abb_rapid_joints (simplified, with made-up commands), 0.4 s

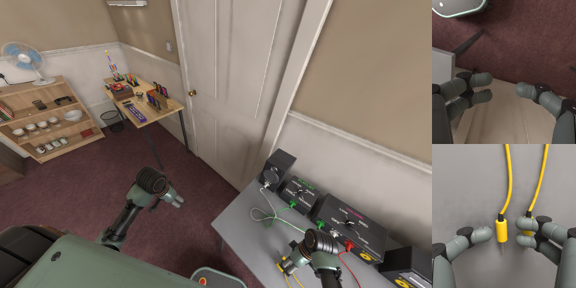R joints -15 10 103 17 -97 -138, 295 -253 16, -16 13 -98, -76 62 20, 27, tips 0 -22 129, 12 21 130, -12 21 130. L joints -14 23 131 24 -104 -89, 357 280 177, 16 -4 -99, 26 97 0, 27, tips 0 22 130, 12 -22 131, -12 -22 130. Torso joints 810. Base. Camera 131 22 815, 69 19 -70, 26 -96 0
T_ROB_R: MoveAbsJ [-15.1,9.6,103.2,17.2,-96.5,-138.1], v10, fine, tool0;
T_ROB_R: g_MoveTo 26.8;
T_ROB_R: Set_thumb [0.0,-22.5,129.3];
T_ROB_R: Set_index [11.5,21.4,130.4];
T_ROB_R: Set_middle [-11.5,21.4,130.3];
T_ROB_L: MoveAbsJ [-14.2,22.5,131.2,23.6,-104.1,-88.9], v10, fine, tool0;
T_ROB_L: g_MoveTo 26.9;
T_ROB_L: Set_thumb [0.0,22.3,129.6];
T_ROB_L: Set_index [11.5,-21.7,130.5];
T_ROB_L: Set_middle [-11.5,-21.6,130.3];
Set_torso [810.3];
Set_base [0.0,0.0,0.0];

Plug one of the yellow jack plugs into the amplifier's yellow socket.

T_ROB_R: MoveAbsJ [-14.9,8.8,100.9,15.3,-93.6,-139.0], v40, fine, tool0;
T_ROB_R: g_MoveTo 17.9;
T_ROB_R: Set_thumb [0.0,-18.5,129.3];
T_ROB_R: Set_index [11.5,16.9,130.3];
T_ROB_R: Set_middle [-11.5,16.9,130.3];
T_ROB_L: g_MoveTo 26.6;
T_ROB_L: Set_thumb [0.0,23.1,129.8];
T_ROB_L: Set_index [11.5,-21.7,130.7];
T_ROB_L: Set_middle [-11.5,-21.4,130.3];
Set_base [0.0,0.1,0.0];
